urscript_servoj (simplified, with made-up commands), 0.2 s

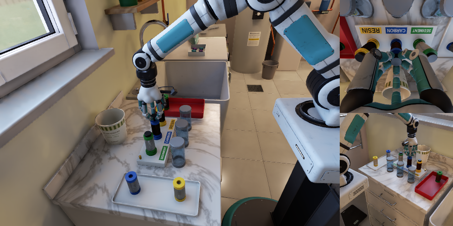R joints 10 36 88 0 56 -40, 651 -99 158, 0 0 -100, 87 50 0, 24, tips 0 -21 146, 19 -7 146, 12 16 146, -11 16 147, -19 -7 146. Torso joints 846. Base. Camera 479 557 650, 12 -80 -59, -99 -9 -8
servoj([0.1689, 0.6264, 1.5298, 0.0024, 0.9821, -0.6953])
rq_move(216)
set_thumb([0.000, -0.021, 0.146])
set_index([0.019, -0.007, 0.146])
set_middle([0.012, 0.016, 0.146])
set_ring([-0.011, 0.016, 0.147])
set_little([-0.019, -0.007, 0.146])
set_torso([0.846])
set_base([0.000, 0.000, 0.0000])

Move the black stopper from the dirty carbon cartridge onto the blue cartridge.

servoj([0.1686, 0.6251, 1.5289, 0.0026, 0.9840, -0.6951])
rq_move(241)
set_thumb([0.000, -0.016, 0.144])
set_index([0.013, -0.005, 0.143])
set_middle([0.008, 0.011, 0.143])
set_ring([-0.006, 0.009, 0.143])
set_little([-0.013, -0.004, 0.143])
